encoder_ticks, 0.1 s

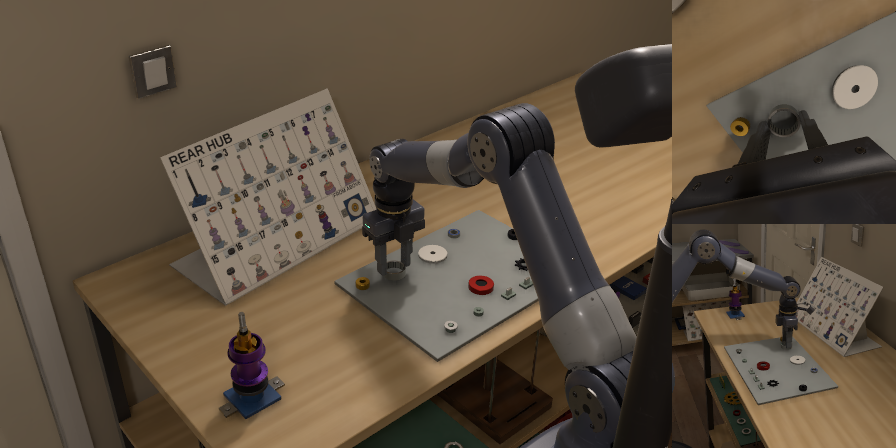R joints 7 49 65 0 67 0, 606 -67 39, 0 0 -100, -12 -99 0, 44. Torso joints 426. Base. Camera -348 741 938, 69 -49 -54, -60 -80 -4
2128,2600,2786,2046,2806,2048,44,426,0,0,2048

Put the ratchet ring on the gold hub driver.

2110,2566,2783,2046,2844,2048,34,426,0,0,2048
